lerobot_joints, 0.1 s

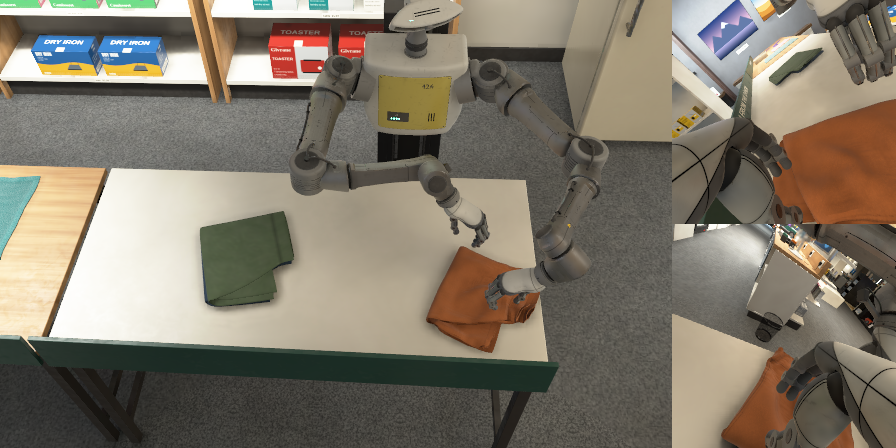R joints 85 29 -73 114 66 -59 39, 531 164 131, 0 0 -100, 37 93 0, 44, tips 14 21 134, 25 81 136, 7 81 136, -11 81 131. L joints 75 56 -60 69 122 -75 -62, 732 259 116, 1 -8 -100, -6 100 -8, 44, tips 14 -21 134, 25 -81 136, 6 -81 136, -11 -82 131. Torso joints 619. Base. Camera 1702 -54 1693, -60 -8 -79, -8 100 -4
{"right_j1.pos": 85.0, "right_j2.pos": 28.9, "right_j3.pos": -73.5, "right_j4.pos": 113.6, "right_j5.pos": 65.6, "right_j6.pos": -58.7, "right_j7.pos": 38.9, "right_grip.pos": 43, "right_thumb_x.pos": 13.7, "right_thumb_y.pos": 20.6, "right_thumb_z.pos": 133.6, "right_index_x.pos": 24.8, "right_index_y.pos": 81.3, "right_index_z.pos": 135.5, "right_middle_x.pos": 6.5, "right_middle_y.pos": 81.1, "right_middle_z.pos": 135.6, "right_ring_x.pos": -11.4, "right_ring_y.pos": 81.3, "right_ring_z.pos": 131.3, "left_j1.pos": 74.5, "left_j2.pos": 55.6, "left_j3.pos": -60.1, "left_j4.pos": 68.8, "left_j5.pos": 122.2, "left_j6.pos": -74.5, "left_j7.pos": -62.1, "left_grip.pos": 43, "left_thumb_x.pos": 13.7, "left_thumb_y.pos": -20.5, "left_thumb_z.pos": 133.9, "left_index_x.pos": 24.7, "left_index_y.pos": -81.2, "left_index_z.pos": 135.7, "left_middle_x.pos": 6.3, "left_middle_y.pos": -80.9, "left_middle_z.pos": 135.5, "left_ring_x.pos": -11.3, "left_ring_y.pos": -81.9, "left_ring_z.pos": 131.1, "t1.pos": 619.1, "forward.pos": 0.0, "left.pos": 0.0, "turn_left.pos": 0.0}

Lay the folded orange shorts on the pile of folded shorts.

{"right_j1.pos": 84.5, "right_j2.pos": 29.0, "right_j3.pos": -73.4, "right_j4.pos": 113.7, "right_j5.pos": 64.9, "right_j6.pos": -58.3, "right_j7.pos": 39.1, "right_grip.pos": 42, "right_thumb_x.pos": 13.9, "right_thumb_y.pos": 20.7, "right_thumb_z.pos": 133.6, "right_index_x.pos": 24.5, "right_index_y.pos": 81.2, "right_index_z.pos": 135.5, "right_middle_x.pos": 6.5, "right_middle_y.pos": 81.2, "right_middle_z.pos": 135.6, "right_ring_x.pos": -11.4, "right_ring_y.pos": 81.3, "right_ring_z.pos": 131.3, "left_j1.pos": 75.8, "left_j2.pos": 52.3, "left_j3.pos": -60.3, "left_j4.pos": 68.6, "left_j5.pos": 121.1, "left_j6.pos": -75.2, "left_j7.pos": -61.8, "left_grip.pos": 43, "left_thumb_x.pos": 14.0, "left_thumb_y.pos": -20.8, "left_thumb_z.pos": 133.9, "left_index_x.pos": 24.7, "left_index_y.pos": -81.6, "left_index_z.pos": 135.6, "left_middle_x.pos": 6.3, "left_middle_y.pos": -80.9, "left_middle_z.pos": 135.5, "left_ring_x.pos": -11.3, "left_ring_y.pos": -82.0, "left_ring_z.pos": 131.1, "t1.pos": 618.8, "forward.pos": -0.2, "left.pos": 0.0, "turn_left.pos": 0.0}
